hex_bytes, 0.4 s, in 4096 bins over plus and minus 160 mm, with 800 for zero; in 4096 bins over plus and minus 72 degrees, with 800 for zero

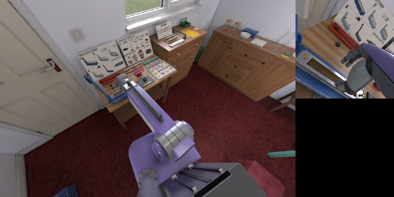R -263 722 591, 1 100 2, -62 -1 79, 43, tips 15 18 122, 24 76 123, 6 76 123, -8 31 78, -18 32 70. Base. Camera 831, 0 84 55, 100 0 0

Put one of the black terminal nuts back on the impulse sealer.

8DCC4E7D97DD8718059888028157FA7F97D88008007F47F9800800800800800800800800800
